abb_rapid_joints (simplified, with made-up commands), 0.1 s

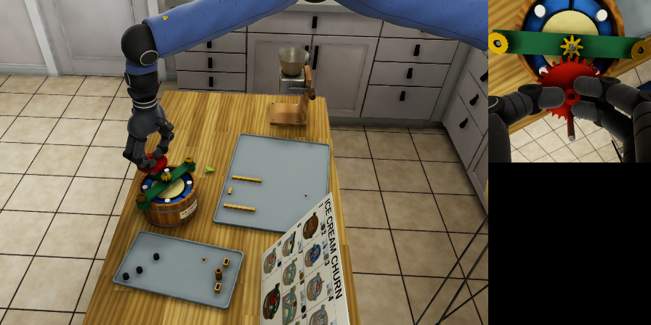R joints 98 19 -116 60 -70 19 69, 998 -182 157, 2 4 -100, 43 90 5, 8, tips 0 -17 158, 15 14 160, -15 13 160. Torso joints 872. Base. Camera 581 627 947, 14 -73 -67, -98 -20 1
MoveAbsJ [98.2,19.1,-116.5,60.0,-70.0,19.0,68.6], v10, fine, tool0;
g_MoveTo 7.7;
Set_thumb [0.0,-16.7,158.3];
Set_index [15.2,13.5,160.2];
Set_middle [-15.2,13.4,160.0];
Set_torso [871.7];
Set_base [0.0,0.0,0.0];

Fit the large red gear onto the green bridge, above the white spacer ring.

MoveAbsJ [97.8,19.1,-116.4,59.9,-69.8,18.7,68.6], v30, fine, tool0;
g_MoveTo 0.0;
Set_thumb [0.0,-9.6,155.6];
Set_index [15.2,4.6,155.2];
Set_middle [-15.2,5.5,155.1];
